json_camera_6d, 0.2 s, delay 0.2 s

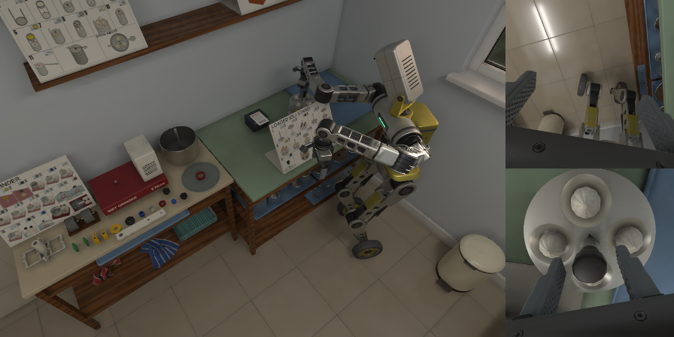R 320 -470 1908, 3 65 76, 55 -65 53, 55. L 277 -13 1293, 3 64 76, -12 -76 64, 110. Base. Camera 2154, -3 -64 -76
{"right": {"position": [0.320, -0.470, 1.908], "rotation": [-0.837, -0.399, 0.374, 0.546, -0.650, 0.529], "gripper": 0.055}, "left": {"position": [0.277, -0.013, 1.293], "rotation": [-0.992, 0.111, -0.057, -0.122, -0.756, 0.643], "gripper": 0.110}, "base": [0.000, 0.000, 0.000]}

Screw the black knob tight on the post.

{"right": {"position": [0.320, -0.484, 1.892], "rotation": [-0.835, -0.404, 0.374, 0.549, -0.649, 0.526], "gripper": 0.055}, "left": {"position": [0.277, -0.013, 1.293], "rotation": [-0.992, 0.111, -0.057, -0.121, -0.756, 0.643], "gripper": 0.110}, "base": [0.000, 0.000, 0.000]}
